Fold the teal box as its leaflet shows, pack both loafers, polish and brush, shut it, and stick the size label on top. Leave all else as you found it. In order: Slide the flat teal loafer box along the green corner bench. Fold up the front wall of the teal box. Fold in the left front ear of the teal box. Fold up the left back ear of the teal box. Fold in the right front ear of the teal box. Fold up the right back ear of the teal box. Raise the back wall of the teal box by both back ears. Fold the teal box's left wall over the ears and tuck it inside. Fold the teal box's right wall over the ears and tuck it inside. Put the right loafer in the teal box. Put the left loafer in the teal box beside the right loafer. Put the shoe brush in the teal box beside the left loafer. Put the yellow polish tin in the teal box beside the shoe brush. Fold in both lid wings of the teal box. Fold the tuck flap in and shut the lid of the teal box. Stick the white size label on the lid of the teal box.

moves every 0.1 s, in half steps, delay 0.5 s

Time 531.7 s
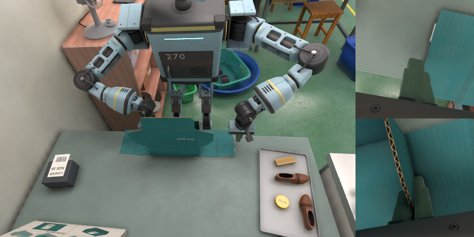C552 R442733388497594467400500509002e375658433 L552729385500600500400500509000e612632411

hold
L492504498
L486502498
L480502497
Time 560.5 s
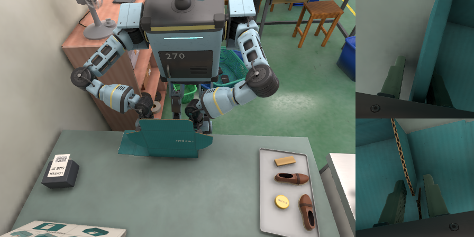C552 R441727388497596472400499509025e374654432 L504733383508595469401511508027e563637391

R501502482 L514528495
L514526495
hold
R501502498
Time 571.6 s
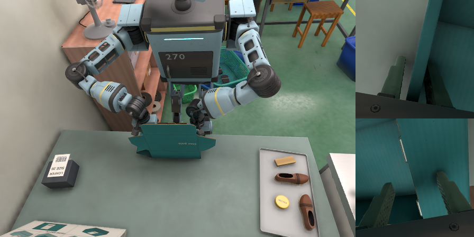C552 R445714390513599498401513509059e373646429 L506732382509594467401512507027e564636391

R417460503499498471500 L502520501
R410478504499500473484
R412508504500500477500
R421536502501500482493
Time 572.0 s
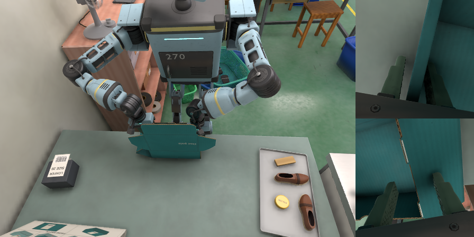C552 R443711389517598497402517509049e368644435 L506732382509594467401512507027e564636391

R448570501501500490500
R477588500499500496500e504520501
R494582500
R499560498
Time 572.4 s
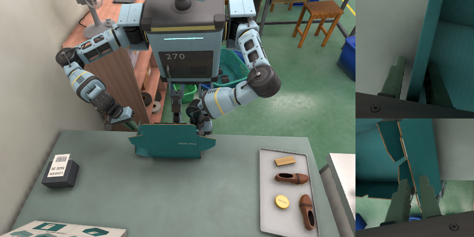C552 R427701391538593496408538507014e356640454 L506732382509594468401512508027e564637391

R500536500
hold
hold
hold
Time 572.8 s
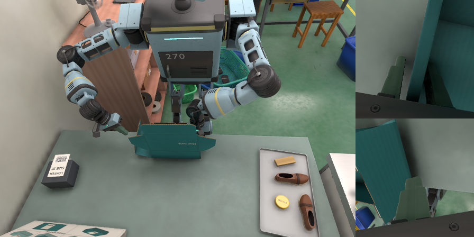C552 R412713392548587496413548507000e354644460 L506732382509594468401512508027e564637391

hold
hold
R499498498
hold
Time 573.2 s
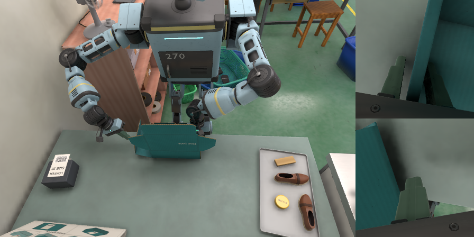C552 R412722392548587496413548507000e355646459 L506732382509594468401512508027e564637391

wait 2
R515516498
R532532496502500501500
R538538495
R534530494501500502500
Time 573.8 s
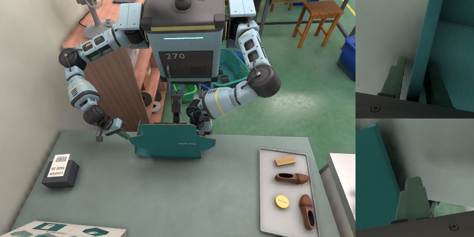C552 R412721392548588495413548507000e355646459 L506732382509594468401512508027e564637391

R534512496
R534490496
R534472496499500498500
R536462497500500494510 L502518499
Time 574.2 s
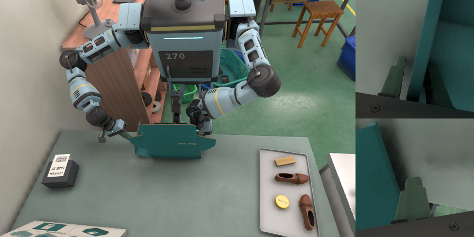C552 R415724392548588496413548507000e356648457 L506732382509594468401512508027e564637391

R542464496501500490509
R549468496499498487511e505496487
R547480496499500487500e506500485
R540486496499500487507e507504489
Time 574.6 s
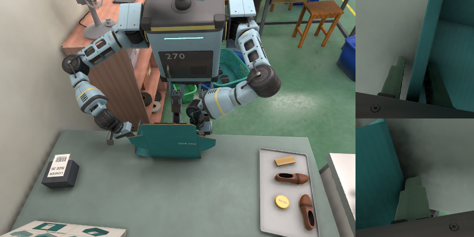C552 R422728391547588497412547508000e359650453 L506732382509594468401512508027e564637391

R524484496500500492500
R511478497499500496514
R515486500
R523492498500500500512
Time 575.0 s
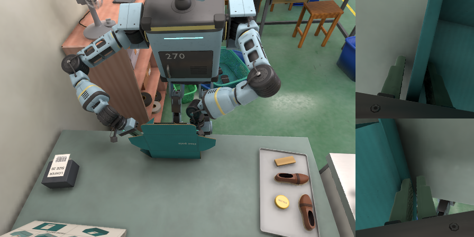C552 R431719390552585496415552507011e359649451 L506732382509594468401512508027e564637391

R532500496501500504500
R534508496502500509506
R528512497501500511500
R517510496501500513500
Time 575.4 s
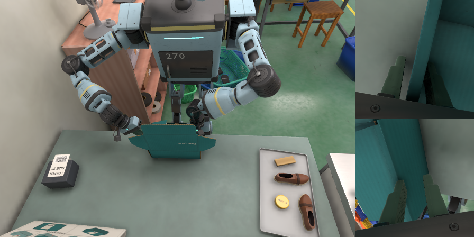C552 R437716389557582495418557507025e360649450 L505732382509594468401512508027e564637391

hold
R502502499
hold
hold
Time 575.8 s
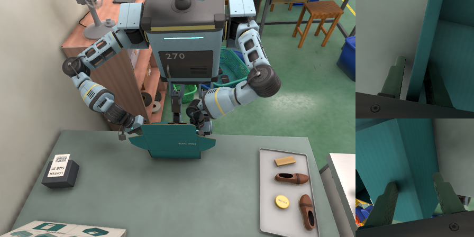C552 R444715389555584496417555507050e362650446 L505732382509594468401512508027e564637391

hold
R502504499501500511503
R504508499503500521504
R509510498503498530500
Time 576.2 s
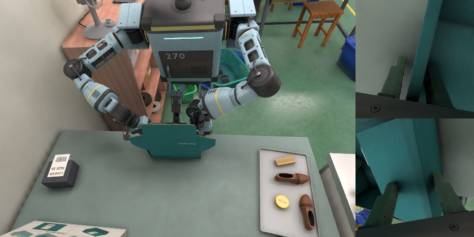C552 R446716389550586496414550507050e364650443 L505732382509594468401512508027e564637391

R507512498504498534495e536486449
R503516497503500536500
R501520498501500535487
R494530498499500535500
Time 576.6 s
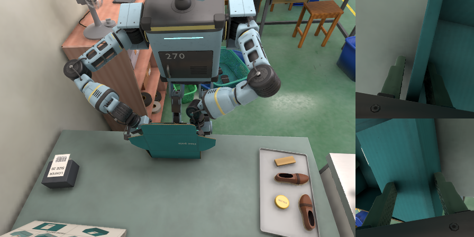C552 R446716389545589496411546507054e365650441 L505732382509594468401512508027e564637391

R489536495495500534490
R487536488483502525500
R490532483472502513497
R490526481466500506500
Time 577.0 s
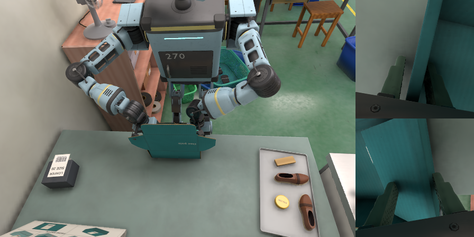C552 R447718389525597499403525508049e372647432 L505732382509594468401512508027e564637391

R491526479466500504495e493514511
R490524481474500504500
R489526485483502502490
R484526490491502502490
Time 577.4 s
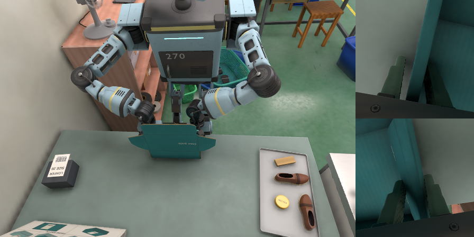C552 R446724388501600493400502508027e379648425 L505732382509595468401512508027e564637391

R484526492497502503490
R484526492498502506490
R484526492500502506490
R486526492500502506490
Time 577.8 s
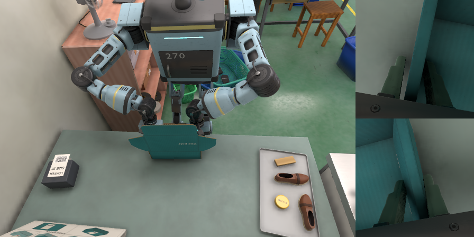C552 R445726384499595469400501507024e378650427 L505732382509594468401512507027e563637391

hold
hold
hold
R491522494501502502496
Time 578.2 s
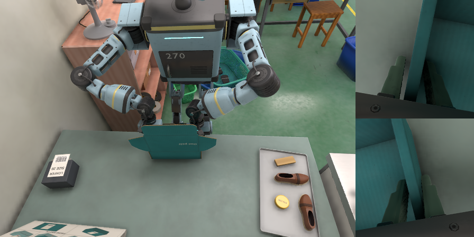C552 R444726384500594466400503507018e376651429 L505732383509594469401512507027e563637391

R491526494501502502504
R491532494
R493536496
R493536496
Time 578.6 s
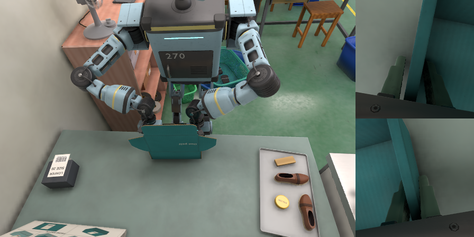C552 R444727384499594466400501507013e376651429 L505732383509594469401512507027e563637391

R492534498
R492534498
R496532499
R497528497
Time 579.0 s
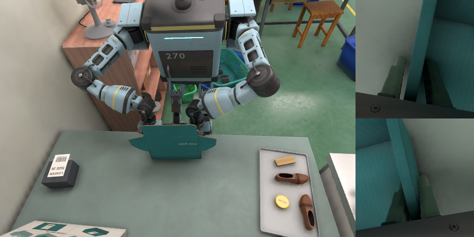C552 R444728384499594465400501507013e376651429 L505732382509594468401512507027e563637391

R497532497
R497534497
R497536497
R497538495
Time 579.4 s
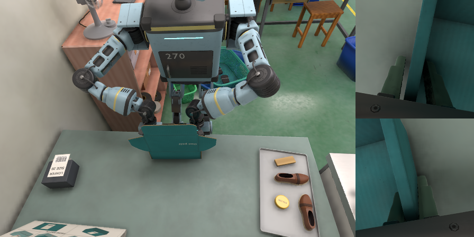C552 R443731384497594466400500507010e377653428 L505732383509594468401512507027e563637391

hold
hold
R499502496500500500500
hold
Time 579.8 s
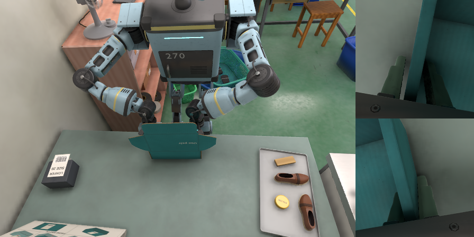C552 R443731384497594467400500508010e377653428 L505732382509594468401512507027e563637391

L505516497496500499500
hold
hold
R499504496498502499518
hold
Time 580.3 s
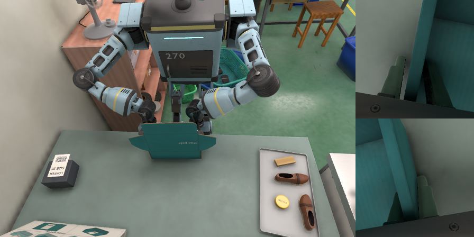C552 R443731384497595468400500507010e377653428 L505733383509595469401512508027e564637391

hold
hold
R498504499 L504512499498500501504
R497494503502500501500 L502486499500498508500
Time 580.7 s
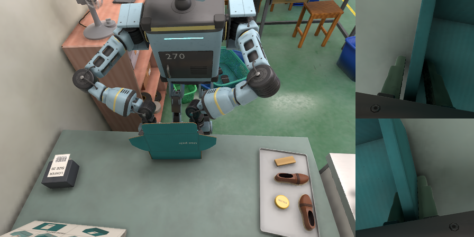C552 R443731384498595468400500507009e377653428 L505732383509594468401512507027e563637391

R496476509506498500509 L499454502503498513509
R496440515511496499500 L498420508506498516500e548446506
R496414524513496499527 L504404517511498515518e551434509
R488406530515498498500 L521404524513500507500e556434515
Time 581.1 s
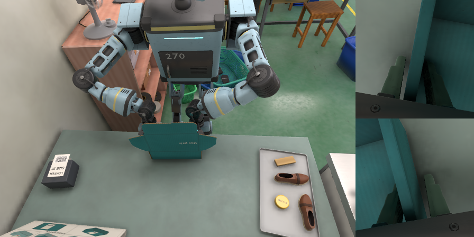C552 R443731384498594467400500508027e377653428 L505732382509594468401512507027e563637391

R473416532517500492540 L542418528512500501523e561444520
R446430523515498481535 L567430519508500500500e579452531
R425452520514498471540 L588450512508498500521e595464541
R415458517513498466528 L599458501506492500500
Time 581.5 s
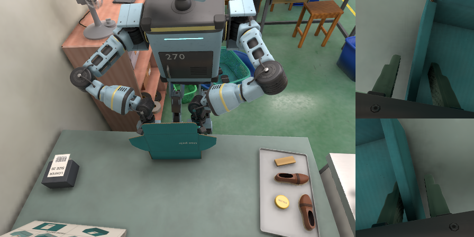C552 R443727385498595470400500507027e375649429 L505725383503595470400506506040e570631392

R418458514510498468525 L598466490505484497509
R433466510509498473500 L587480475503474497500
R450480508507498481500 L574494463502466499500
R474492504504498491500 L559504457502462499500e526502519
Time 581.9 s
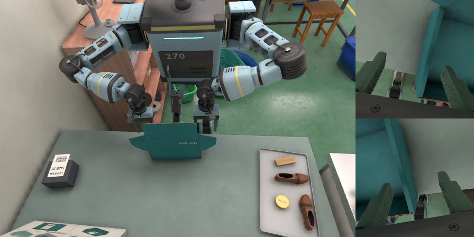C552 R438707391503598480400505505063e366638437 L512705387499597478400500506077e585618396

R494498500503500497500 L546510456501462498500e512502509
L541512455498462499500e503508503
R500502500 L538512456498462499500e502510501
L538514458501462498500e501508498
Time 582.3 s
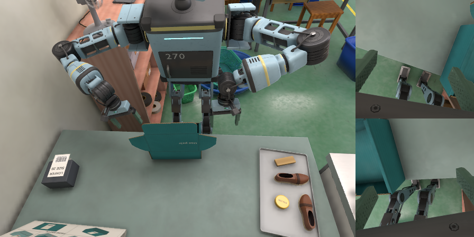C552 R419696395529595489405530505110e353635459 L534696386501598482400500494100e605614407

L538510458498464499500
L538512458498464499500
L538514458499462498500
L536512456499462498500
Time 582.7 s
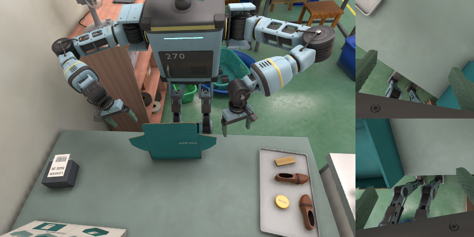C552 R416694395534594491406535505110e352634462 L545697376507598483406501466100e609615410

L536512458500464500500
L538510458500464500500
L538510458498464499500e490504491
L538512458498462499500e487504488
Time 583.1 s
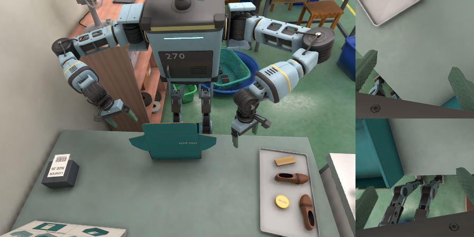C552 R416695395534594491406534505110e352634462 L553699367512598485419501441100e609617410

L536512458499462498500
L536512458499464498500
L538510458498464499500
L537512460500462500500
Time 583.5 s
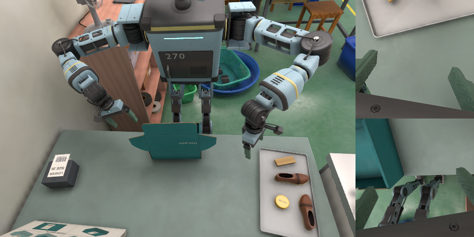C552 R416695395534594491406534505110e352634462 L561702357517598489439501421100e608619409

L535512461500464500500
L527510466498470499500
L521506474498478499500
L512504487
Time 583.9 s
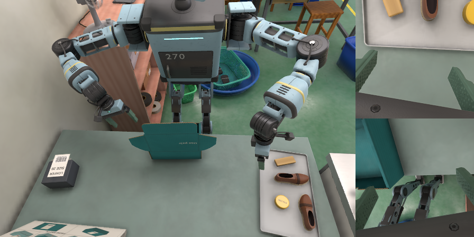C552 R416695395534594491406534505110e352634462 L569704347521598493464501407100e605621406

hold
hold
L502500501501498498500
L502500501
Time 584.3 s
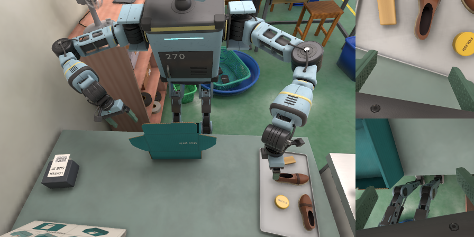C552 R416695395534594491406534505110e352634462 L577706339522598498490501400100e601625403

L500502500500500500500
R499502502
L500500500
hold
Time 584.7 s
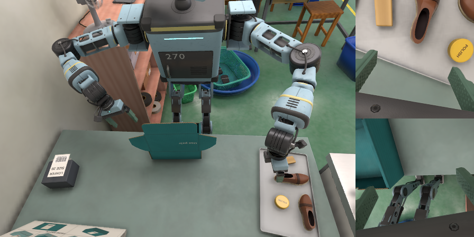C552 R416695395534594491406534505110e352634462 L578707337522598499495500400100e599626402

hold
L504504501500500500486
L521516499
L542532496500502500470e507512504
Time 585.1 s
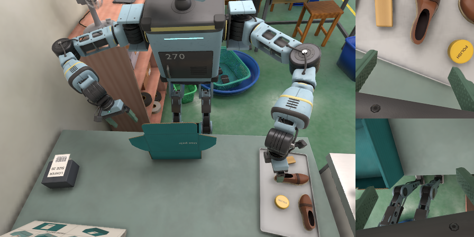C552 R416695395534594491406534505110e352634462 L578707337522597499495500400100e599626402

L564548494
L572558492500502500482
L561568495
L542568496500500500497
L523558498
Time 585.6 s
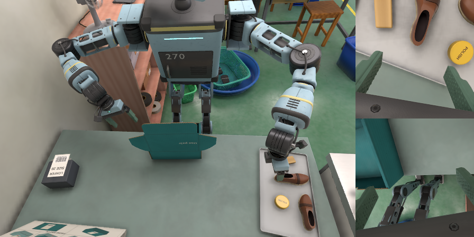C552 R416695396534594491406534505110e352634462 L580708337522597499495500400086e600626402

L511544499
L502524499
hold
hold
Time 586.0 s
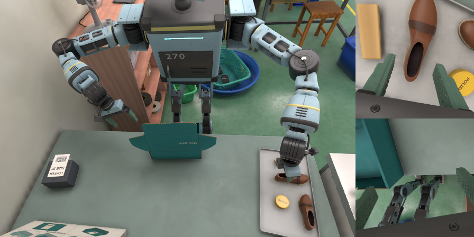C552 R416695396534594491406534505110e352634462 L594720336522597499494501400054e601633403

L499500502498500499460
L500500500500500500460
L500500500500500500460
L500500500500500500490
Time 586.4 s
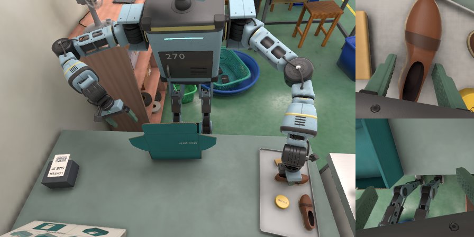C552 R416695396534594491406534505110e352634462 L597730336522597500494501400051e599640403

L500500500500500500490
L500500500500500500490
L500500500500500500490
L500500500500500500490
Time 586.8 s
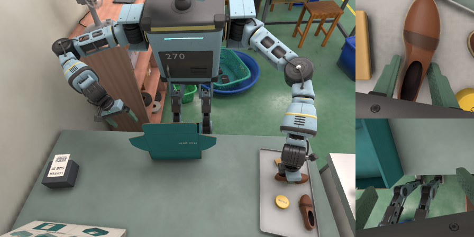C552 R416695396534594491406534505110e352634462 L597730336522597499494500400036e599640403

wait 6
L500498500
hold
hold
hold
L498472499e507476504
L495444503500502500500e519458507
L482430514500512500500e529448516
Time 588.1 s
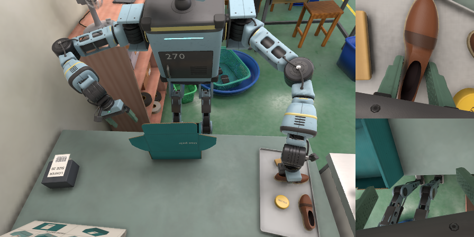C552 R416695396534594491406534505110e352634462 L597730336522597499494500400032e599640403

L466438528500524500500
L454454534500530500500
L448480540502534501500
L446490542500536500500
L444490541500538500500
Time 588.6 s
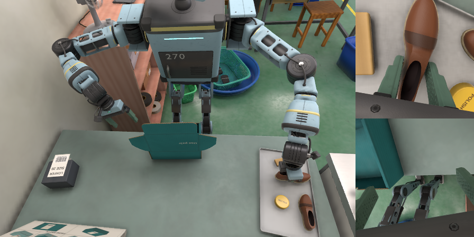C552 R416695395534594491406534505110e352634462 L597724335522597498493500400032e602635404

L443490543500538500500e510482509
L444490541500536500500e507482506
L444490541500536500500e505488505
L444490541500536500500e501490502
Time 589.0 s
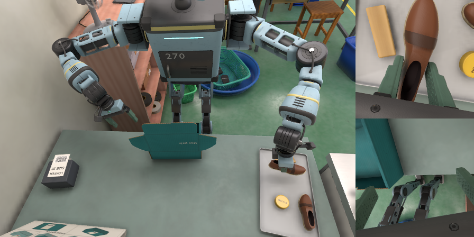C552 R416695396534594491406534505110e352634462 L589715342522597495475500403032e608627408

L444490541500536500500
L445492544502538499500
L444490541500538500500
L443490543500536500500
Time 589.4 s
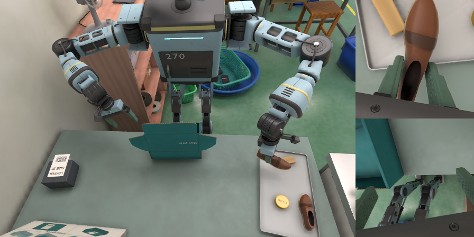C552 R416695396534594491406534505110e352634462 L576712352519597488446500416032e611624411

L443490543500536500500e486488490
L444490541500536500500
L443490543500536500500
L441490543500536500500
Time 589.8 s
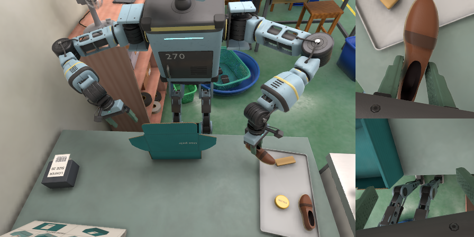C552 R416695396534594491406534505110e352634462 L563710362515597483425500434032e612622411

L440490542502536501500
L435492543502536501500e466490479
L423490544500536500500e450488469
L411490541500534500500e433492462
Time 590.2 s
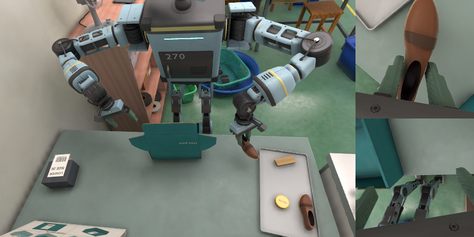C552 R416695396534594491406534505110e352634462 L551708371510597480410500457032e609620410

L401496532500526500500e420500457
L395492522499518502500e407498459
L395500514502510501500e400506462
L393496505e395508469
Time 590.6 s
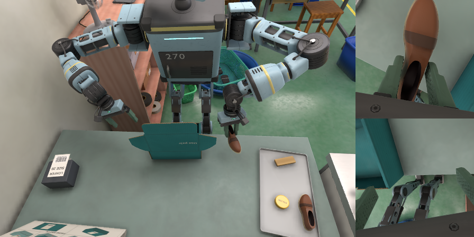C552 R416695396534594491406534505110e352634462 L538706381504598478401500484032e604619406

L394500504e395510475
L392498503e397512484
L394498504e399514490
L394498502e402512497
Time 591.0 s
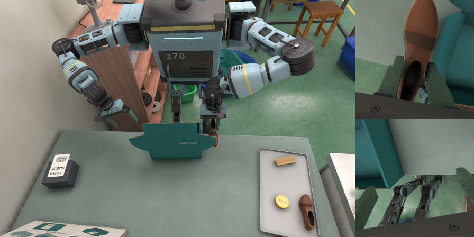C552 R416695396534594491406534505110e352634462 L517705388499598478400500504032e587618397

L394502502e402516504
L394500502e402516510
L398508503e405522517
L406522503e412532521
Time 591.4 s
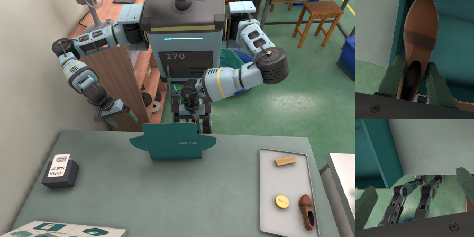C552 R416695395534594491406534505110e352634462 L496705389499598478400501506032e564620391

L440554499e440544517
L479590494e468558510
R502500501 L498592491
L502578494
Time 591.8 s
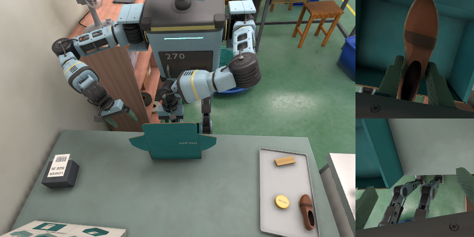C552 R416695395534594491406534505110e352634462 L470705390499598478400501506032e542623392

L501556496
L501538498500500500513
L501518498
hold
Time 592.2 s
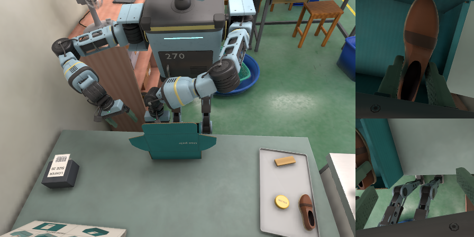C552 R416695396534594491406534505110e352634462 L456716390499598478400501506032e528632396

hold
hold
hold
L502472501
